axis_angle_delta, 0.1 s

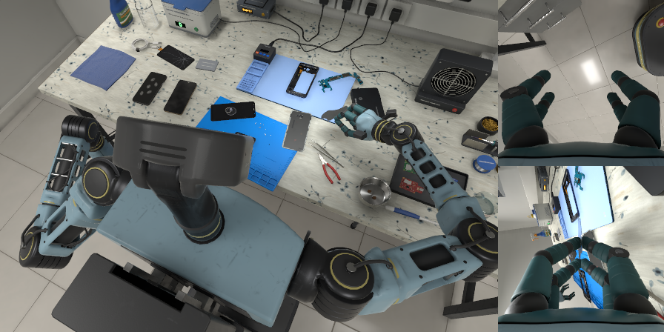R 587 -119 860, 40 79 -47, -23 -42 -88, 0, tips 18 -5 130, 19 4 130, -19 4 130, -19 -5 130. L 191 509 777, 7 13 -99, -45 -88 -14, 83, tips 19 50 131, 19 -50 131, -19 -50 131, -19 50 132. Camera -54 -164 1662, 41 25 -88, 44 -90 -6

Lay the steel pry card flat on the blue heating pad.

right position: 4.0 2.9 -0.8; rotation: -0.62 0.09 -0.78 2.6; thumb: 0.0 2.6 -1.7; index: 0.1 -4.2 -4.3; middle: 0.0 -3.9 -3.6; ring: 0.0 3.9 -3.6
left position: 0.0 0.0 0.0; thumb: 0.0 0.0 0.0; index: 0.0 0.0 0.0; middle: 0.0 0.0 0.0; ring: 0.0 0.0 0.0
